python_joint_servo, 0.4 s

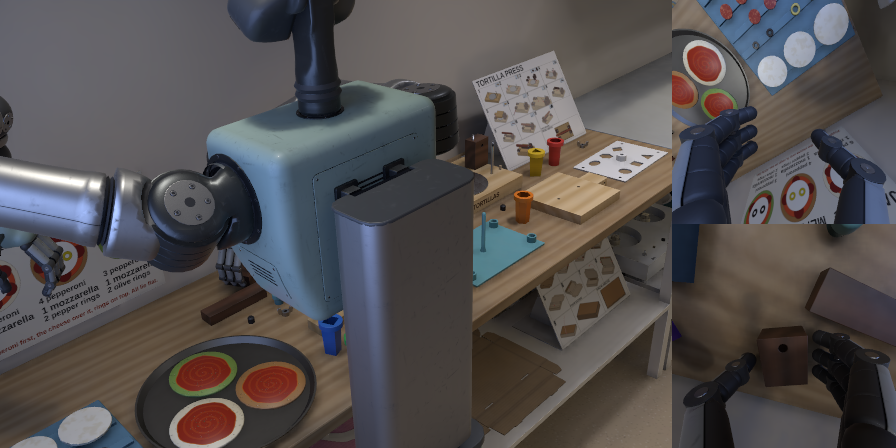R joints 85 15 -120 60 -59 11 23, 624 -163 30, -1 1 -100, -44 90 1, 65, tips 0 -42 145, 23 41 146, 0 41 147, -23 41 147. L joints 133 57 -129 112 -80 20 9, 477 351 309, 0 -1 -100, 65 76 -1, 62, tips 0 41 144, 23 -39 146, 0 -39 147, -23 -39 147. Torso joints 868. Base. Camera -709 613 949, 69 -56 -47, -66 -75 -8
right.servo_j([1.480, 0.268, -2.102, 1.049, -1.034, 0.195, 0.398])
right.gripper.move(0.065)
right.move_thumb(0.000, -0.042, 0.145)
right.move_index(0.023, 0.041, 0.146)
right.move_middle(0.000, 0.041, 0.147)
right.move_ring(-0.023, 0.041, 0.147)
left.servo_j([2.321, 1.000, -2.252, 1.961, -1.397, 0.345, 0.155])
left.gripper.move(0.062)
left.move_thumb(0.000, 0.041, 0.144)
left.move_index(0.023, -0.039, 0.146)
left.move_middle(0.000, -0.039, 0.147)
left.move_ring(-0.023, -0.039, 0.147)
torso.move(0.868)
base.move(0.000, 0.000, 0.000)

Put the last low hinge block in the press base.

right.servo_j([1.480, 0.268, -2.102, 1.050, -1.035, 0.195, 0.398])
right.gripper.move(0.053)
right.move_thumb(0.000, -0.035, 0.145)
right.move_index(0.023, 0.033, 0.147)
right.move_middle(0.000, 0.034, 0.147)
right.move_ring(-0.023, 0.034, 0.147)
left.gripper.move(0.063)
